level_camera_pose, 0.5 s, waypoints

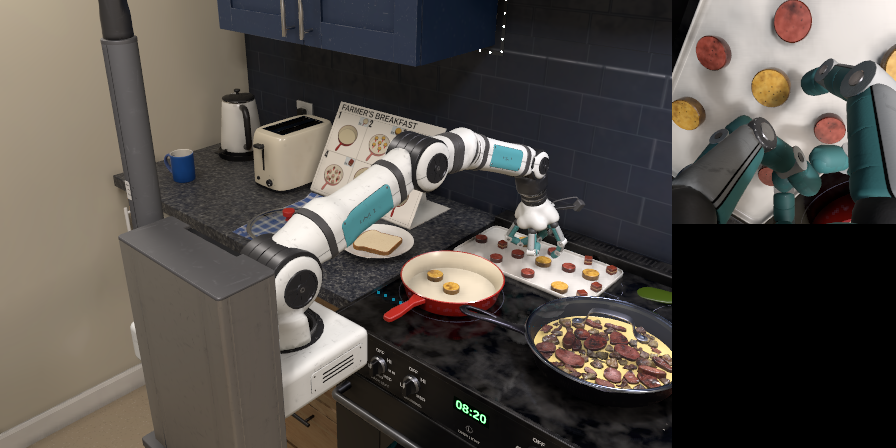R 493 813 1479, 25 96 12, -87 27 -40, 39, tips 0 28 100, 33 -11 146, 16 22 108, -16 22 108, -33 -11 146. Base. Camera 872, -1 44 90, 100 2 0
R623703620525596512413527460039t500500500i500500500m500500500r500500500l500500500 B500500500

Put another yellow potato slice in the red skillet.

R625711623525596512413528460039m500499501r501500501
